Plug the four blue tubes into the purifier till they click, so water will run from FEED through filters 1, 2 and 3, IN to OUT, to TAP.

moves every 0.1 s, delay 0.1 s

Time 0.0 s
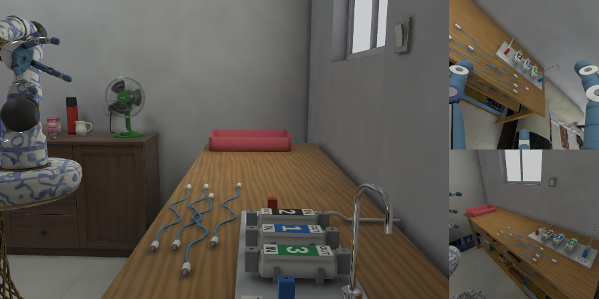C510 R384495528592535480490473404142t500418647i571541647m429541647e327461621

hold
R502500500t500506500i495497500m505497500
R505499499t500512500i490494500m510494500
R505499499t500511500i490494500m510494500
Rt500509499i491495499m509495499
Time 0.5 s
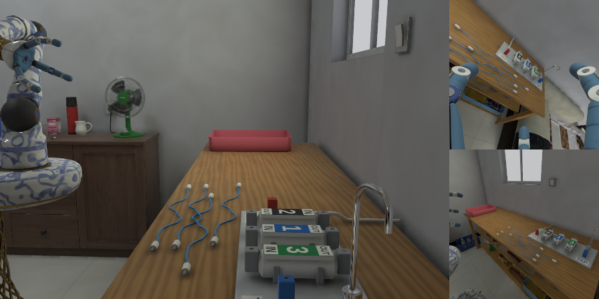C510 R385494527592535480490473404129t500427647i563536647m437536647e327461621

Rt500506500i491495500m509495500
Rt500505500i490495500m510495500
Rt500506500i490494500m510494500
Rt500507500i490494500m510494500
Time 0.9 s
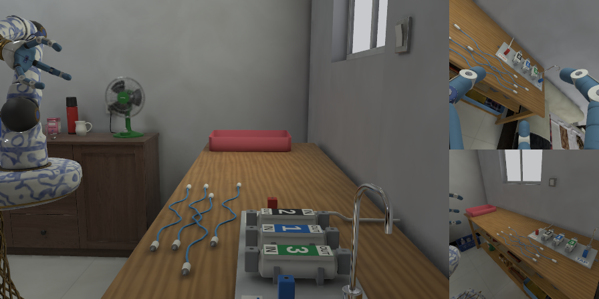C510 R385495527592534480490473404107t500436647i552530647m448530647e327461621

Rt500508500i490494500m510494500 B501498499
Rt500508500i490494500m510494500 B503493496
Rt500508500i490494500m510494500 B507485492
Rt500508500i490494500m510494500 B512476488
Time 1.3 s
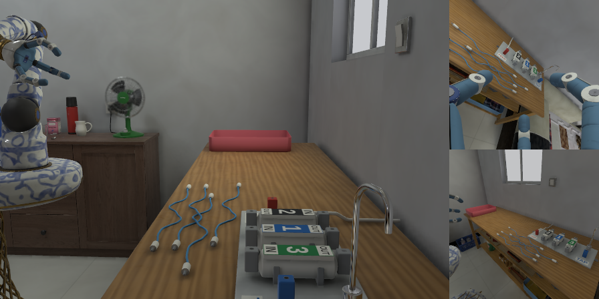C510 R386494526592534480489473404081t500445647i540523647m460523647e328461620

Rt500508500i489494500m511494500 B516467484
Rt500511500i489494500m511494500 B519459480
Rt500512500i489494500m511494500 B522452476
Rt500512500i489494500m511494500 B524447474
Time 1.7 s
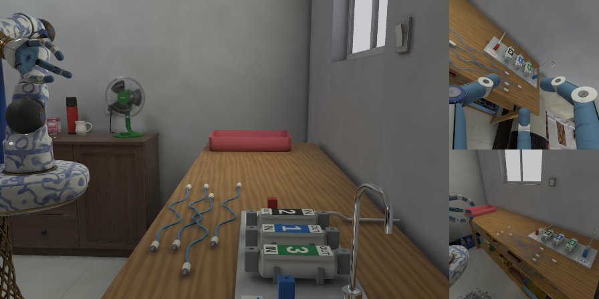C510 R395494510590534475484473405054t500457647i527516647m473516647e340461609

Rt500512500i495497500m505497500 B526442471
Rt500513500i495497500m505497500 B528439470
Rt500513500 B529436468
Rt500504498i492495497m508495497 B530435467
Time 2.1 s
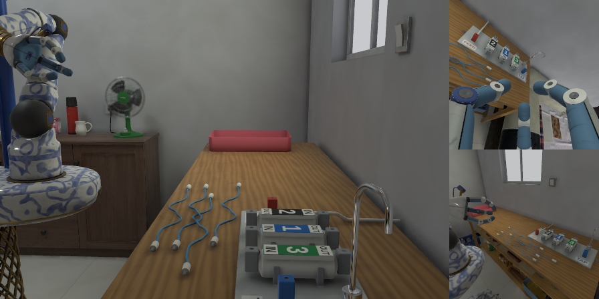C510 R407494483588534467476473407032t500473647i519511647m481511647e360461587

Rt500517492i476486486m524486486 B529436468
Rt500502499i498499499m502499499 B528437469
Rt500512496i489494494m511494494 B527440470
Rt500495504i511507505m489507505 B526444472
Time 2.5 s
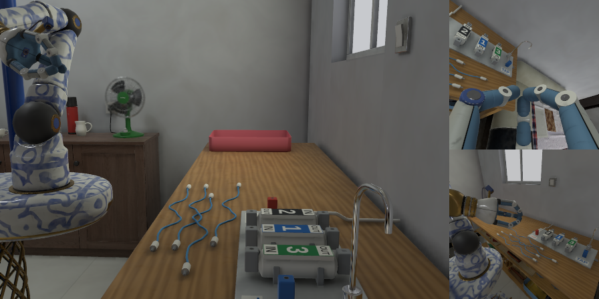C510 R417495452585535459467473409007t500484643i508504642m492504642e381461560

B523450475
B520456478
Ri504503502m496503502 B517462481
B514471486
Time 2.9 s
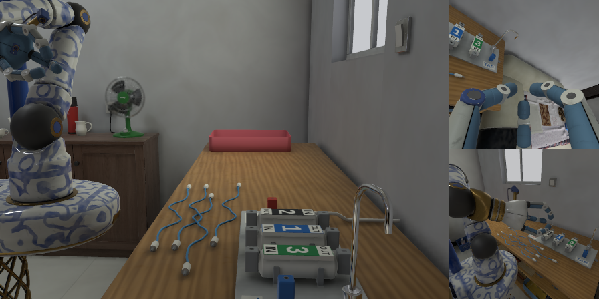C510 R423495428581535453461473412022t500481646i516509646m484509646e395461537

B510479490
B506488494
hold
hold
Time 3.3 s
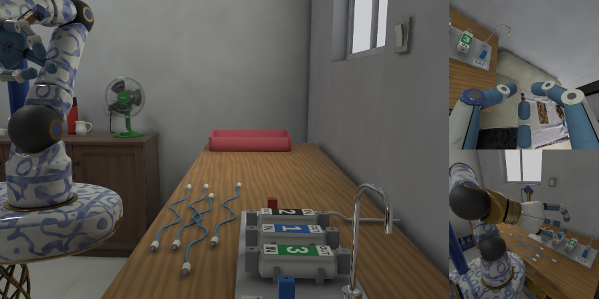C510 R425495418580535451459473413023t500480646i517510646m483510646e401461526

hold
hold
hold
R501501500500499500500
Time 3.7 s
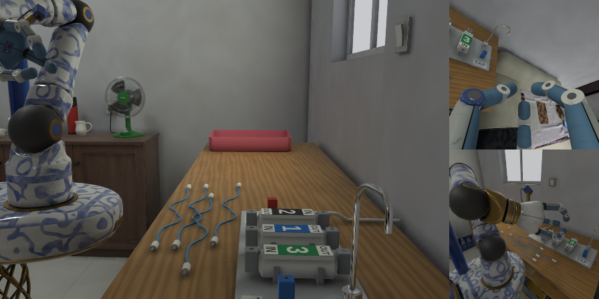C510 R425495419580535451459473413023t500480646i517510646m483510646e401461526

R503503501501497502500
R506506502503494504500e492495494
R509511503504491506500e486492490
R512515504506487508500e482488485
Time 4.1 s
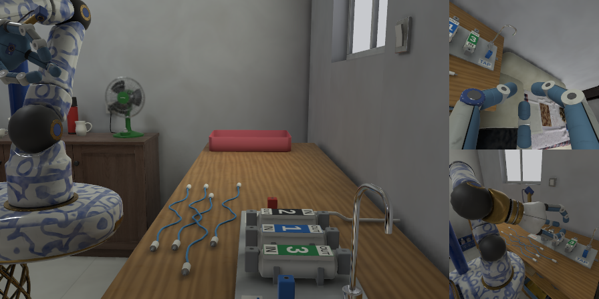C510 R427497420582539457465474410023t500480646i517510646m483510646e400460525

R515519506507483511500e479485479
R517523509507480514500e478484474
R518526512507476516500e478483467
R518529514507473518500e481483461
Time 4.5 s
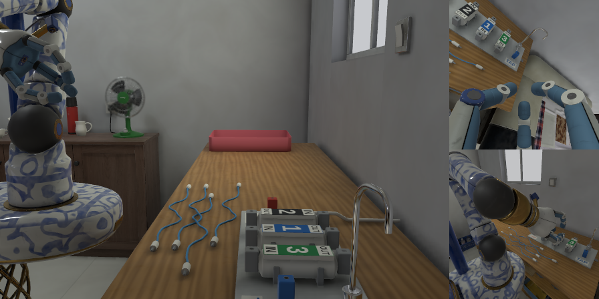C510 R434506424581556483494479402023t500480646i517510646m483510646e391454516

R518532515507470520500e485484454
R517533516506467522500e491485449
R516534517504463524500e500487445
R516534516502461525500e510489445
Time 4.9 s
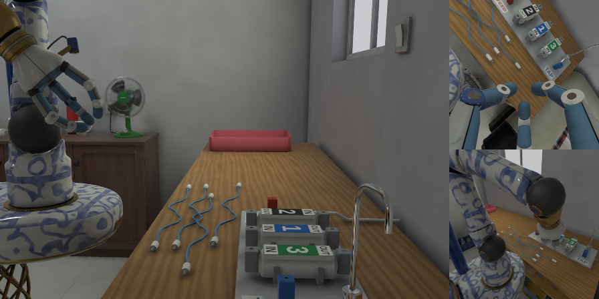C510 R441521432558578522544493410023t500480646i517510646m483510646e385447497

R516534515500459525500e521493446
R517534513498457525500e532497450
R519533511495455525500
R523532510492454524500
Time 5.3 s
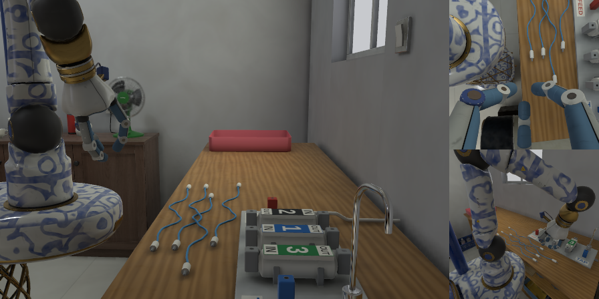C510 R446536440505591541586517452023t500480646i517510646m483510646e394444474

R528531510491453522500e558512477
R534529511489454520500e562516491
R540528514487454518500e563520504
R544528519486454516500e561523515
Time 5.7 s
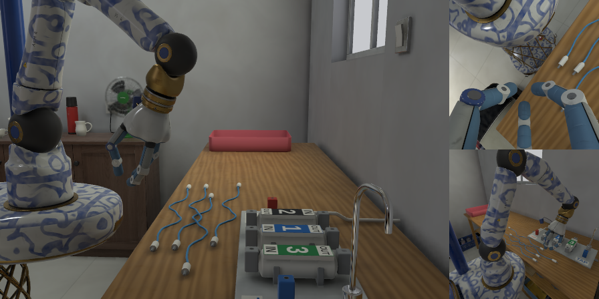C510 R457550444455589512589543512023t500480646i517510646m483510646e418449464

R546528525486455513500e556526525
R546527531487458510500e549527533
R545526537487460508500e541528540
R543525541487462507500e534529544
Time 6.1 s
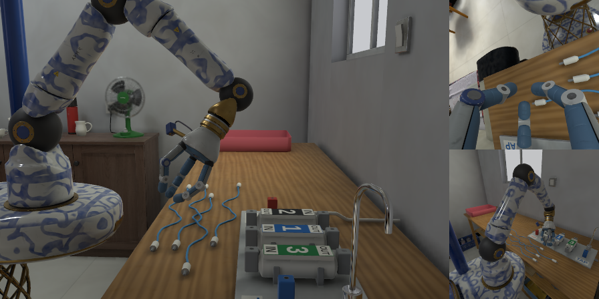C510 R476561455448577463558564550023t500480646i517510646m483510646e442460473

R538524544489465505500e525528544
R532522545490469503500
R526520544491473502500
R520517540493477501500
